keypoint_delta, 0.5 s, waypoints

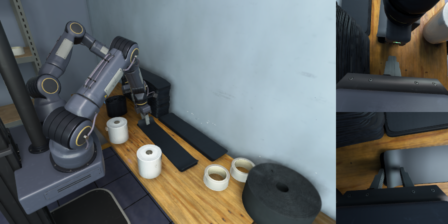R -129 644 976, 12 99 8, 55 0 -83, 40. L -190 568 1052, 26 88 -39, -83 0 -56, 0. Camera 669, 0 51 86, 100 -1 0

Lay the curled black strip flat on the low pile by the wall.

R500500500522499467478499534 L500500500496500498504500503
